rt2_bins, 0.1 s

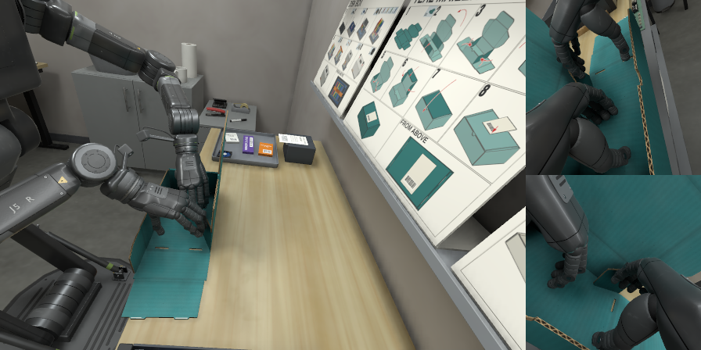R 458 -94 865, 21 2 -98, 97 14 21, 76, tips 15 2 124, 21 92 126, 4 93 125, -12 93 121, -28 93 108. L 440 22 837, 0 -1 -100, -39 92 -1, 49, tips 15 -15 124, 21 -80 125, 4 -80 125, -12 -79 122, -27 -82 109. Base. Camera 591 -503 1303, 7 83 -55, 99 0 13

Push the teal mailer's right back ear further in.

0 124 119 128 127 132 142 53 128 128 128 128 128 128 129 128 128 128 128 128 128 128 128 128 128 128 128 128 128 121 128 128 128 128 128 128 128 128 128 128 128 128 128 128 128 128 128 128
